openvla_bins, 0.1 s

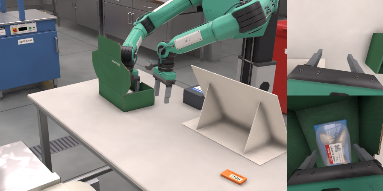R -86 -9 1939, -2 92 38, 85 -19 50, 110. L 76 6 1648, -11 94 33, -45 -35 82, 77. Base. Camera 759, 1 -93 -38

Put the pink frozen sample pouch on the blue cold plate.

128 128 128 128 128 128 254 129 135 113 129 126 126 255 128 128 128
